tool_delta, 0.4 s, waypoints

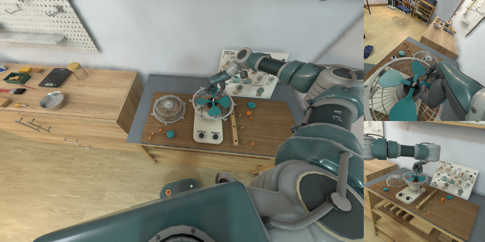R 171 519 461, -2 97 -23, -99 1 13, 1, tips 18 34 106, 20 56 108, 7 45 63, -10 42 56, -22 41 51. Base. Head -14 60. Camera 725, 0 87 49, 100 0 0

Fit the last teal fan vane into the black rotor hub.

R499500503500500500499t501507497i501492496m500499501r500500500l500500500 B500500500
